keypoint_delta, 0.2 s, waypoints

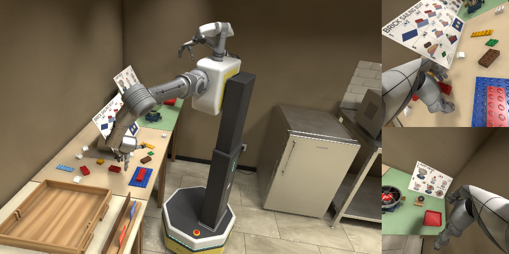R 13 479 2014, 0 100 0, -87 0 49, 104, tips 9 -10 133, 25 112 135, 7 113 135, -11 113 131. L -278 887 1111, 0 100 0, 58 0 -82, 68, tips 12 -9 134, 26 -93 135, 7 -93 136, -11 -44 71. Base. Camera 951, 5 48 88, 99 -11 0

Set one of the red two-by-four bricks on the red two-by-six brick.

R500500501499500498499501498 L493500502497499492504499508t500500500i500500500m500500500r500500500 B500500500
